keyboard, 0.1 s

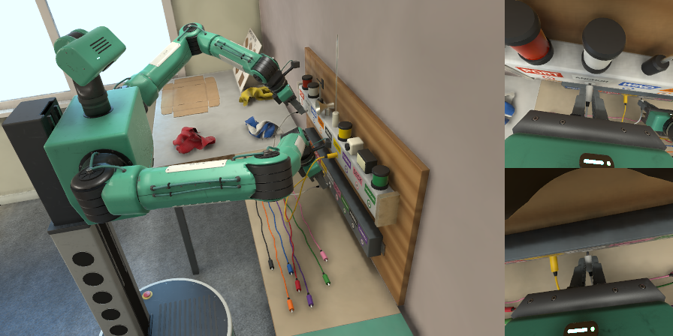R 160 807 1060, 44 90 7, 16 0 -99, 13. L 114 636 1295, 57 82 7, 13 0 -99, 13. Base. Camera 913, -6 56 83, 99 10 0

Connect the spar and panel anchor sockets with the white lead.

R> d4 x13 L> d4 w1 x13
